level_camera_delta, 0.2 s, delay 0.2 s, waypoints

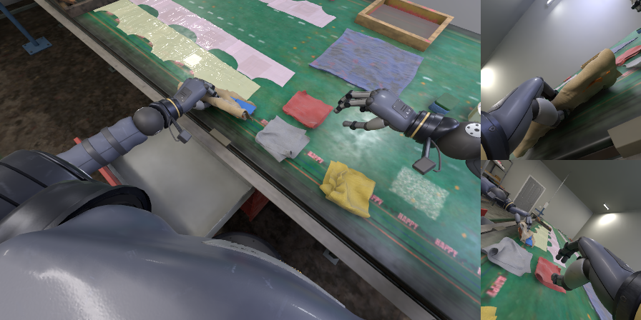R 271 396 341, -46 77 45, -55 -64 54, 31, tips 15 24 124, 24 69 126, 6 70 125, -10 40 66, -21 39 59. L -82 463 470, 48 71 52, -47 71 -52, 1, tips 17 -33 125, 21 -52 126, 5 -46 125, -13 -48 121, -29 -51 110. Base. Head 22 62. Camera 1348, 0 88 47, 100 0 0

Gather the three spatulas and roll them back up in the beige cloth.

R500500500500500500501t500500500i500500499m499501500r500500500l500500500 L500499500500500500542t498518500i500477499m499472500r500474501l500475500 B500500500 E504500
